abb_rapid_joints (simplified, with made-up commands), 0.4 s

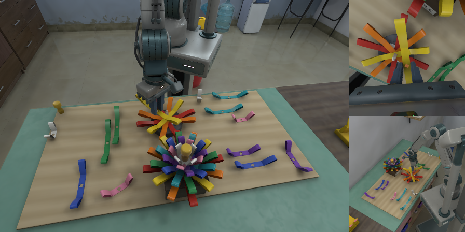R joints -4 31 15 119 -15 32 -39, 480 123 108, 0 0 -100, 93 -36 0, 18. Torso joints 592. Base. Camera 866 318 545, -64 -22 -74, -36 93 4
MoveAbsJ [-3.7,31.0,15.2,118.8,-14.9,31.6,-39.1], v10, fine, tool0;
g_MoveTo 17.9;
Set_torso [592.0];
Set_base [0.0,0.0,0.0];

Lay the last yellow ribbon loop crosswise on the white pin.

MoveAbsJ [-6.2,30.0,16.9,122.1,-16.3,29.9,-39.8], v100, fine, tool0;
g_MoveTo 13.0;
Set_base [-0.2,0.0,0.0];
